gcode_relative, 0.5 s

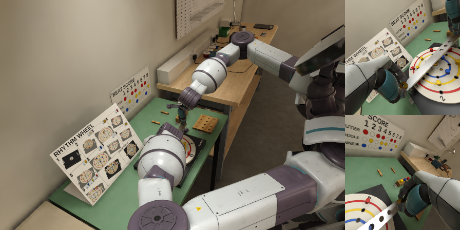R 678 -150 143, 1 -1 -100, 51 -86 1, 11, tips 22 44 152, 33 72 153, 9 78 155. L 678 149 134, 1 0 -100, -96 27 -1, 16, tips 19 -40 152, 34 -79 155, 8 -74 154. Base. Camera 246 748 923, 39 -70 -60, -89 -46 -4

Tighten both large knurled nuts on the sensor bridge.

T1 G91 G1 X0.0 Y0.0 Z0.0 A0.0 B0.0 C0.0 S19.3
T1 M100 (thumb) 0.1 -5.7 0.0
T1 M100 (index) 0.3 3.8 -1.1
T1 M100 (middle) 0.2 8.2 0.9
T2 G91 G1 X0.0 Y0.0 Z0.0 A0.0 B0.0 C0.0 S23.5
T2 M100 (thumb) -2.2 22.1 6.2
T2 M100 (index) 2.1 -18.7 4.2
T2 M100 (middle) -0.1 -11.4 3.5
